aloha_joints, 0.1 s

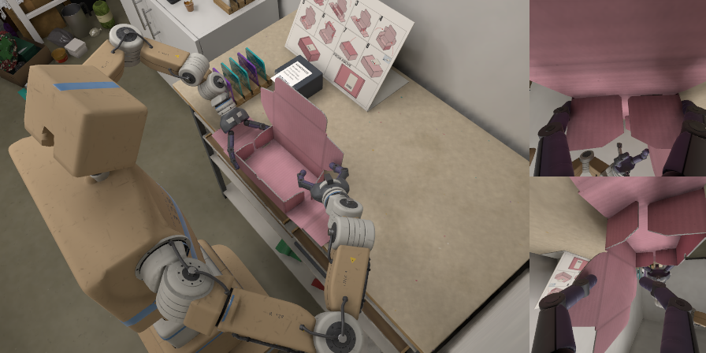R joints 61 54 -55 107 -47 6 -21, 475 -145 981, 36 79 -50, -91 42 0, 62, tips 0 -39 146, 0 40 146. L joints 87 39 -109 95 -27 20 -29, 418 89 867, 1 -74 -67, 100 1 0, 126, tips 0 92 134, 0 -71 147. Torso joints 471. Base. Camera 60 -624 1968, 25 48 -84, 79 -60 -11
[1.515, 0.688, -1.905, 1.658, -0.469, 0.354, -0.499, 1.00, 0.000, 0.092, 0.134, 0.000, -0.071, 0.147, 1.057, 0.938, -0.965, 1.861, -0.812, 0.108, -0.364, 0.49, 0.000, -0.039, 0.146, 0.000, 0.040, 0.146, 0.471, 0.000, 0.000, 0.000]

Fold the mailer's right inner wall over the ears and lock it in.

[1.517, 0.686, -1.908, 1.657, -0.468, 0.357, -0.514, 1.00, 0.000, 0.073, 0.144, 0.000, -0.037, 0.153, 1.000, 1.015, -0.952, 1.974, -0.789, 0.095, -0.355, 0.58, 0.000, -0.048, 0.146, 0.000, 0.045, 0.146, 0.471, 0.000, 0.000, 0.000]
